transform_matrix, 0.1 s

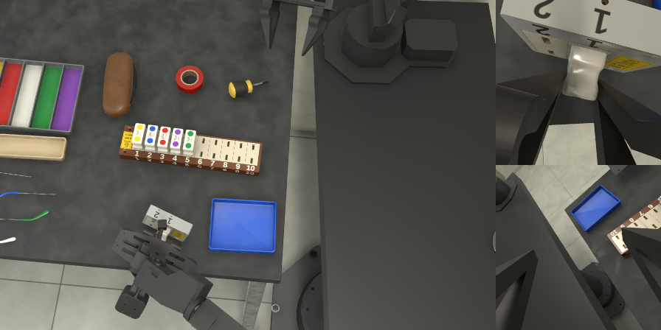R 271 -305 270, 17 82 -55, 88 -38 -29, 66. L 505 18 78, 3 -53 -85, -90 36 -26, 21. Camera 385 389 1304, -4 -40 -92, -100 -1 4
right matrix: 0.449 0.877 0.170 0.271 0.433 -0.380 0.817 -0.305 0.782 -0.293 -0.550 0.270; gripper: 0.066
left matrix: -0.441 -0.897 0.028 0.505 -0.766 0.360 -0.533 0.018 0.468 -0.257 -0.846 0.078; gripper: 0.021

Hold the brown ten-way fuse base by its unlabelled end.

left matrix: -0.248 -0.968 -0.030 0.499 -0.837 0.230 -0.497 0.029 0.488 -0.098 -0.867 0.063; gripper: 0.011
